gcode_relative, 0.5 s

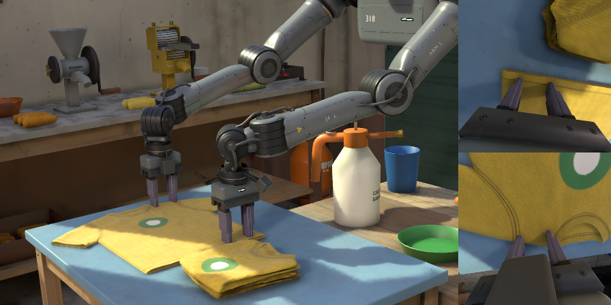R 648 -238 799, 1 0 -100, 100 8 1, 44. L 623 96 797, 0 0 -100, 100 7 0, 46. Base. Camera 1320 1324 1337, -47 -85 -24, -86 50 -6

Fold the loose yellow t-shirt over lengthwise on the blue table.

T1 G91 G1 X-0.4 Y0.3 Z-6.4
T2 G91 G1 X0.5 Y0.1 Z-7.0
